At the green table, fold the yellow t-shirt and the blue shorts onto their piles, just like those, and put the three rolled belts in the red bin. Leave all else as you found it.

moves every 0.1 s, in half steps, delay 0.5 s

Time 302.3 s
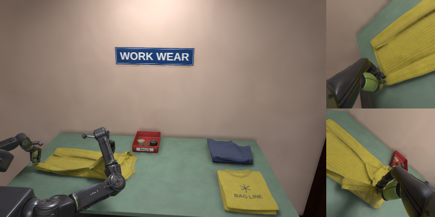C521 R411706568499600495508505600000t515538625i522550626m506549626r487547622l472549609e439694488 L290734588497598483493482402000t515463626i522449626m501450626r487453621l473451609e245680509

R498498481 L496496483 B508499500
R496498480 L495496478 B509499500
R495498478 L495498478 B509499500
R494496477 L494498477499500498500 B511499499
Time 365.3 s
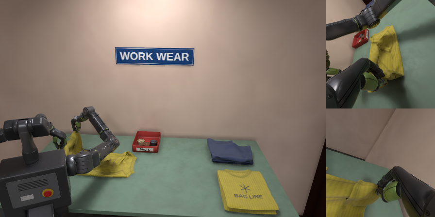C521 R340704644485599502414486549000t515536624i521550625m506549625r487547622l472549609e415697588 L332705589484599502406486468000t515459625i522443625m504445625r487449621l472447610e255668542

B484472500
B478462500
B472454500
B469449501
R500496497 B468446501
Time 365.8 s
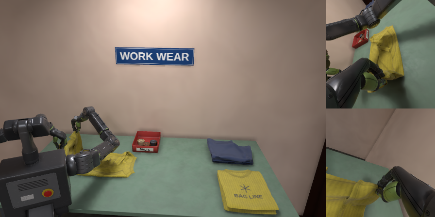C521 R342704644485599502414486549000t515536624i521550625m506549625r487547622l472549609e419697588 L334705588485599502406486468000t515459625i522443625m504445625r487449621l472447610e258668541

B468446500
B469449500
B472454500
B476461500
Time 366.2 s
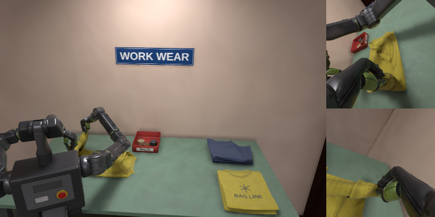C521 R365704640485599502414486549000t515536624i521550625m506549625r487547622l472549609e440697584 L357705584484599502406486468000t515459625i522443625m504445625r487449621l472447610e280668537

B482470500
B489481501
B495492500
hold
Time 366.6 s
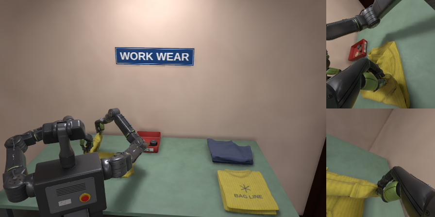C521 R388704636484599502414486549000t515536624i521550625m506549625r487547622l472549609e460697581 L380705581484599502406486468000t515459625i522443625m504445625r487449621l472447610e300668534

hold
hold
hold
hold
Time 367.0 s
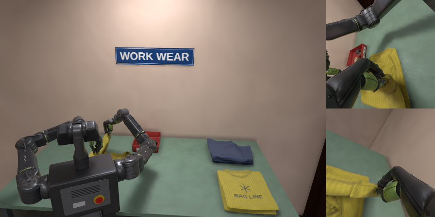C521 R401703634484599502414485549000t515536624i521550625m506549625r487547622l472549609e474697579 L393705579484599502406485468000t515459625i522443625m504445625r487449621l472447610e315668531

hold
hold
hold
hold
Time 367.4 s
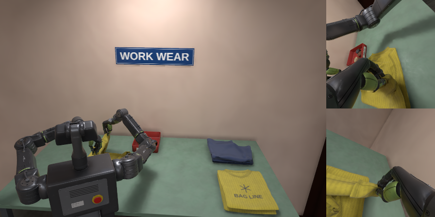C521 R400704634485599502414486549000t515536624i521550625m506549625r487547622l472549609e475697578 L392705579484599502406486468000t515459625i522443625m504445625r487449621l472447610e315668531

hold
hold
L500498497
hold
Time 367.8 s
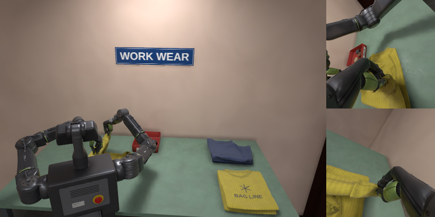C521 R400704634485599502414486549000t515536624i521550625m506549625r487547622l472549609e475697578 L392705579484599502406486468000t515459625i522443625m504445625r487449621l472447610e315668531

hold
hold
R500498497 L500498497
R506502495501500502500 L505502496
R513508494501500504500 L512508495
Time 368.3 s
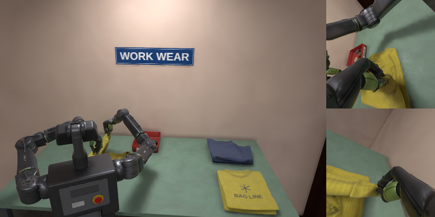C521 R400704634485599502414486549000t515536624i521550625m506549625r487547622l472549609e475697578 L392705579484599502406486468000t515459625i522443625m504445625r487449621l472447610e316668531

R522516495501500507500 L523514494501502502500
R529522494502500509500 L532520495
R532528492502500509500 L536524494500502503500
R535530492500500510500 L536528494501502504500
R535530492502500512500 L535528492
R535530492503500510500 L535530492501502502500
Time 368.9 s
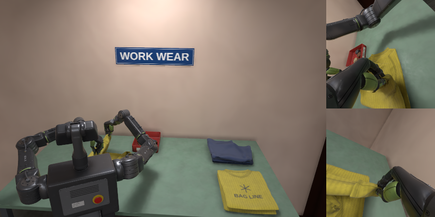C521 R403706634482598502415483549000t515536624i521550625m506549625r487547622l472549609e479700577 L395707578484599502406485468000t515459625i522443625m504445625r487449621l472447610e317669532

R534532490503500510500 L533530493500502503500
R532532492502500512500 L533530493500502503500
R532532492500498510500 L533532493503502503500
R531532493502498509500 L533532493503502503500
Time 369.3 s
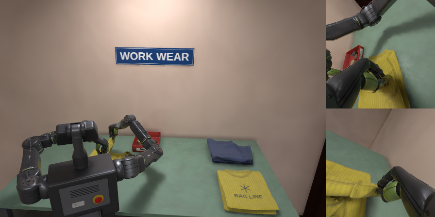C521 R410713632474597504416476549000t515537624i521550625m506549625r487547622l472549609e488706571 L403713577482598503406483470000t515459625i522443625m504445625r487449621l472447610e323671535

R531532493502498509500 L533532493
R528532493502496509500 L531534493500500503500e530506509
R528530493504496507500 L531534493501502504500
R528532493504498507500 L531534493
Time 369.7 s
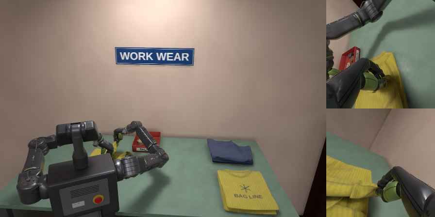C521 R417720631467594505418468548000t515537624i521550625m506549625r487547622l472549609e496711564 L411720576479598503406481471000t515459625i522443625m504445625r487449621l472447610e329673538

R526530494502498509500 L528534493500500503500
R522526495501496507500 L523530494500500503500
R517520496501498504500 L516524494
R509514495501498502500 L510516497
